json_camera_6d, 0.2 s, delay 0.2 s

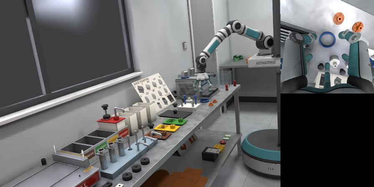R 530 -29 2198, 14 97 21, -93 20 -31, 98, tips 0 -57 147, 58 -19 148, 34 46 147, -34 47 147, -54 -17 147. Base. Camera 616, -14 -97 -21
{"arm": {"position": [0.530, -0.029, 2.198], "rotation": [0.344, 0.156, -0.926, -0.929, 0.201, -0.312], "gripper": 0.098, "thumb": [0.000, -0.057, 0.147], "index": [0.058, -0.019, 0.148], "middle": [0.034, 0.046, 0.147], "ring": [-0.034, 0.047, 0.147], "little": [-0.054, -0.017, 0.147]}, "base": [0.000, 0.000, 0.000]}

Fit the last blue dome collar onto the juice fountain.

{"arm": {"position": [0.531, -0.021, 2.199], "rotation": [0.344, 0.156, -0.926, -0.929, 0.202, -0.312], "gripper": 0.098, "thumb": [0.000, -0.057, 0.146], "index": [0.054, -0.018, 0.146], "middle": [0.034, 0.046, 0.147], "ring": [-0.034, 0.047, 0.147], "little": [-0.055, -0.017, 0.147]}, "base": [0.000, 0.000, 0.000]}
